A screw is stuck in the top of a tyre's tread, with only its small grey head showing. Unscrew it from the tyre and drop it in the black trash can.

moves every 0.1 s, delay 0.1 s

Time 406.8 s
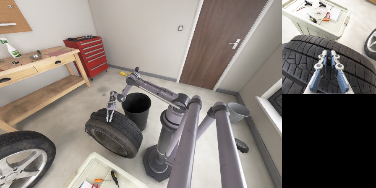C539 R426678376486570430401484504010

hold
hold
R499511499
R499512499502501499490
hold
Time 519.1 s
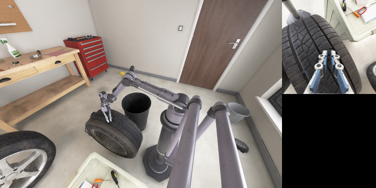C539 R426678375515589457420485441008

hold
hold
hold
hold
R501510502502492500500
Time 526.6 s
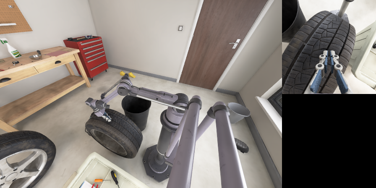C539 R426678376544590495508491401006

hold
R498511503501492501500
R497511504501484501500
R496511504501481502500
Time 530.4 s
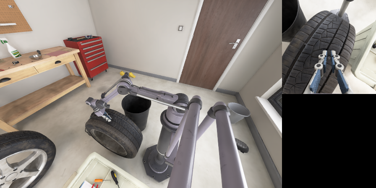C539 R427677376543590496508491401010

hold
R500502500
R499505500
R499506501
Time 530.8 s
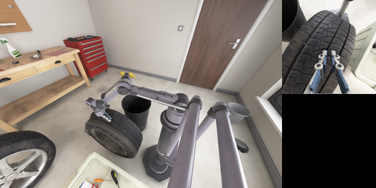C539 R426678376543590496508491401010

R499508501500500501500
R499509500
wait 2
R499510500
R498510501499500501490
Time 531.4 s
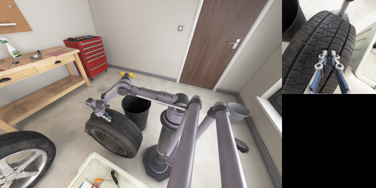C539 R426678376543590496508492401010

hold
hold
R498511501
hold
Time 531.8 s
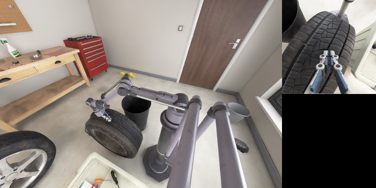C539 R427678376544590495508491401004

hold
R496508500501500503500
hold
hold
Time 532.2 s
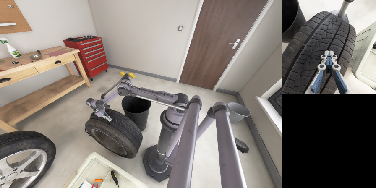C539 R427678376544590496507492401000

R497505500
R498502500500500502510
R498499500500500502507
R498497500500500502510
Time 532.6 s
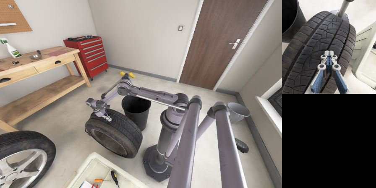C539 R427678376544590496507492401000

R497497500
R498497499
hold
R500501500
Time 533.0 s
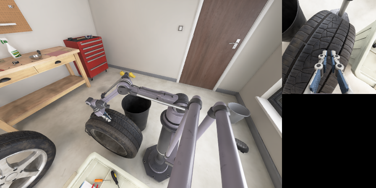C539 R426677376542591496507492401010

R500501500
hold
hold
R500500501500492499500
R500500501500485499500
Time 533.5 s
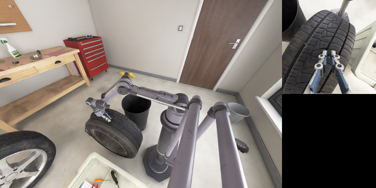C539 R426677376542591496507492401010

R499500500500482499500
R500499501501483499500
R500499501501490500500
hold
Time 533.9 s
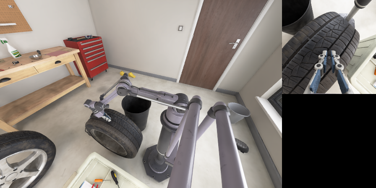C539 R426677377543590505529492405010

hold
R500503500
R500506500
R499507500
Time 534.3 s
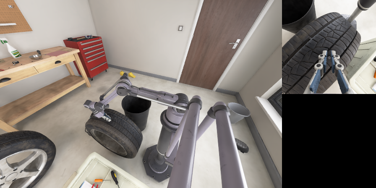C539 R426677377543590508534492406010

R499508500
R499509500
hold
hold
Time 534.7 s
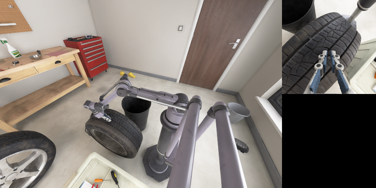C539 R426678377543590508534492406010

R499510500
R499510500499499501490
hold
hold
R499511500
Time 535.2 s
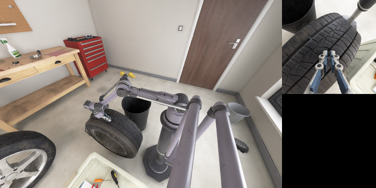C539 R426678377544589509534492406006

hold
hold
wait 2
R497510502500492501500
R496510504500484501500
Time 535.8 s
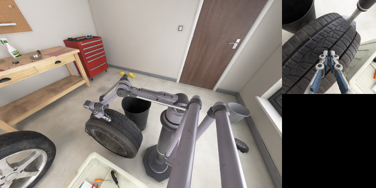C539 R426678377544589508534491406006

R495510504501481502500
R495510503501481502500
R496510503501481501500
R496510502501482501500
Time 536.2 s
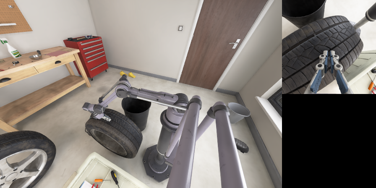C539 R425678377543589517553490416005

R496510502501488502500
R497510502
hold
hold
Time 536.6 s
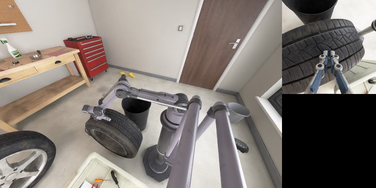C539 R425678377540588526569490428005

R495510502500492502500
R494510502500484501500
R494510502500480501500
R495510501500480501500
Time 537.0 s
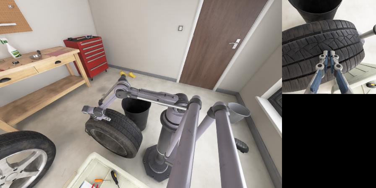C539 R424678377538588530576489436006

R495510500501481501500
R495510500500481501500
R495510499500480501500
R495510499500480500500
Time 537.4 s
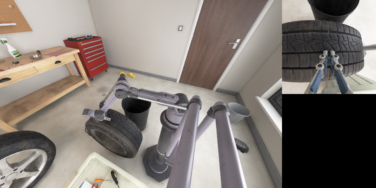C539 R424678377530587540591488459006

R495510498499480500500
R495510498499482501500
R495510498499488501500
hold
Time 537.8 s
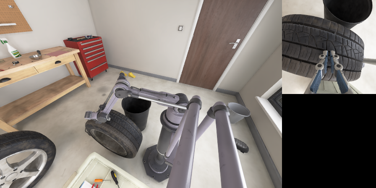C539 R423678377521586547597485483006

hold
hold
R497506499499499503510
R498503499499499503506
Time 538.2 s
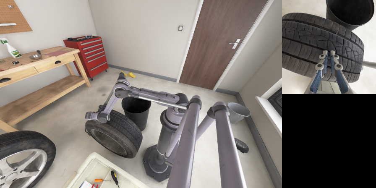C539 R423678377519585548598484489007

R499500499
R499497500499500502500
R500495500499505502500
R502496501500511502500
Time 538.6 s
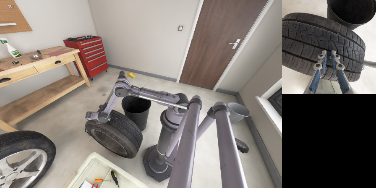C539 R423677376517586548598486489013

R502498501500513502500
R502500500499513501500
R502501500499513501503
R502502501500512501503
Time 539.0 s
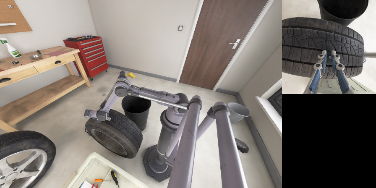C539 R424676377525587543595488470013

R501502500500508501495
hold
hold
hold
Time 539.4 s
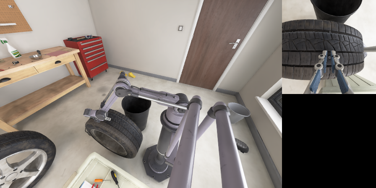C539 R425677377528587540591489460010

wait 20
R500503500
R500505501
R500507501
R500508501
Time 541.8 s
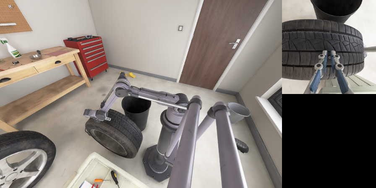C539 R425677377528587540591489461010

R500508501
hold
hold
R499509500
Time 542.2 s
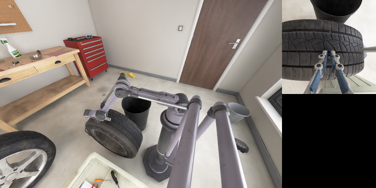C539 R425678377528587540591489460010

R499510500499500501490
hold
hold
hold
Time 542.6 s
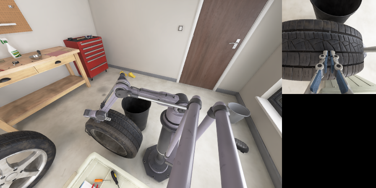C539 R425678377529587540591488460006

hold
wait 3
R497510500500492501500
R496511500501484500500
R496511500501480500500
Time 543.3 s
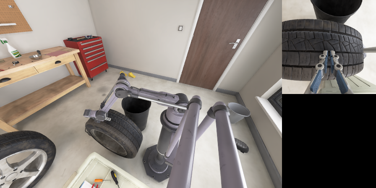C539 R425678377529587540591488461006

R496511499500480501500
R496510499500481501500
R496510499499482501500
R496510499499488501500
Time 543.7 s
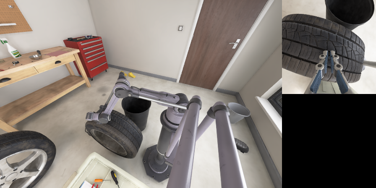C539 R424678376517585550599486490006

hold
hold
R496510499499491502500
R496511499500483501500
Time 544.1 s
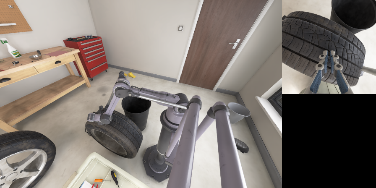C539 R424678376513584552599485499006

R496511498500480501500
R496510498499480501500
R496510498499480501500
R496510498500482500500
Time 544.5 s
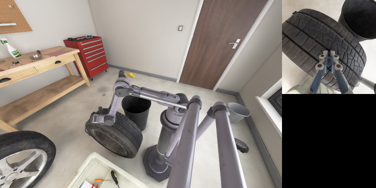C539 R424678376500583555596484525006

R496510498499488501500
hold
R496510499498498501500
hold
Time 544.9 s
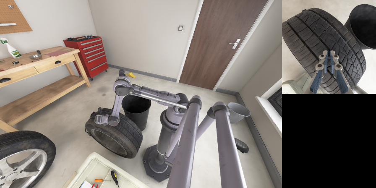C539 R424678376491583556590483540006

R497510499498499501510
R498507499498499502507
R499503500
R501499500
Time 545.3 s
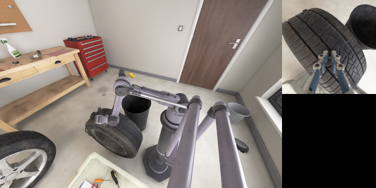C539 R424678376491583556590483540013

R501495500499501500500
R501494500499508500500
R500496501498515501500
R500498501498518501500
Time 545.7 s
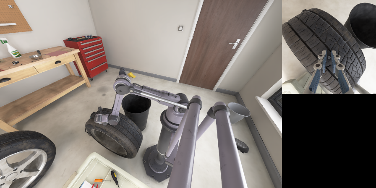C539 R424677376491583555591484539013

R501499501498518501500
R501500501498518501500
R500500501498519501500
R500500501499519501500
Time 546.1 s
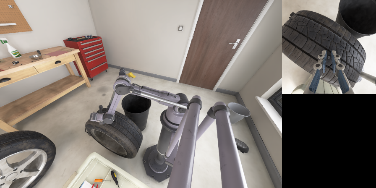C539 R424676376504585553598487514013

R501501501499518501500
R501501501498518501500
R501500501498518501500
R501500501498518501500
